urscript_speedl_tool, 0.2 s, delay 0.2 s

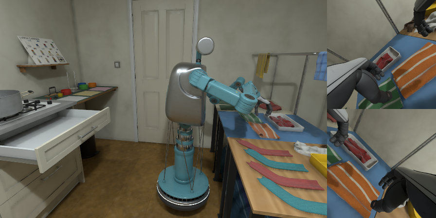R 687 391 1177, 6 100 -1, 99 -6 -13, 46, tips 15 17 124, 21 77 125, 4 77 125. L 712 393 1374, 5 100 -1, -99 5 13, 46, tips 15 -16 124, 21 -77 125, 4 -77 125. Base. Camera 1322, 0 29 96, 100 0 0

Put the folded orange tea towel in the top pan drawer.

speedl(in_tool([-0.027, 0.034, 0.084, 0.08, -0.01, 0.04]), a=5) # right
rq_move(133) # right
set_thumb([0.000, 0.000, 0.000]) # right
set_index([0.000, 0.000, 0.000]) # right
set_middle([0.000, 0.000, 0.000]) # right
speedl(in_tool([0.046, -0.044, 0.076, -0.07, 0.00, 0.08]), a=5) # left
rq_move(137) # left
set_thumb([0.000, -0.005, 0.000]) # left
set_index([0.000, 0.000, 0.000]) # left
set_middle([0.000, 0.000, 0.000]) # left
set_base([0.000, 0.000, 0.00])
